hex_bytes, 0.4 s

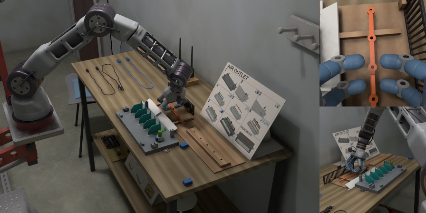R 36 947 1551, -15 86 48, 93 -4 37, 18, tips 19 -17 130, 18 17 130, -18 17 130, -18 -17 130. Base. Camera 980, -1 52 85, 100 1 0

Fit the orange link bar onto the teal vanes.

800800800800800800F1F8008448008007AF8028007A580280084A802800800800
